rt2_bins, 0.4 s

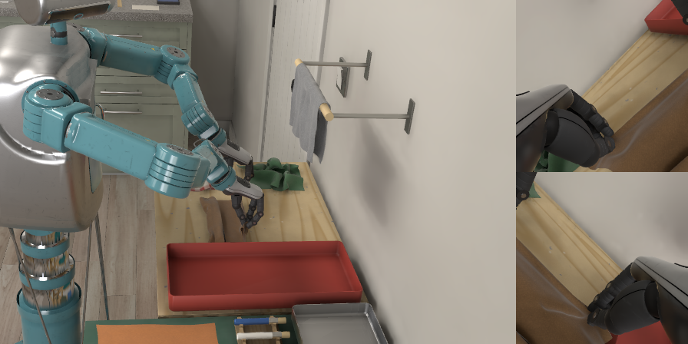R 516 -128 71, 7 1 -100, 100 7 7, 0, tips 14 40 125, 21 50 126, 3 49 126. L 513 56 71, 6 0 -100, -100 4 -6, 0, tips 16 -43 122, 20 -55 125, 4 -53 123. Base. Camera 262 -1662 1019, 15 87 -46, 99 -14 8

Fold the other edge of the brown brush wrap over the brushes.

0 98 127 134 129 114 128 255 128 128 128 128 128 128 128 128 128 98 127 134 128 115 128 255 128 128 128 128 128 128 128 128 128 128 128 128
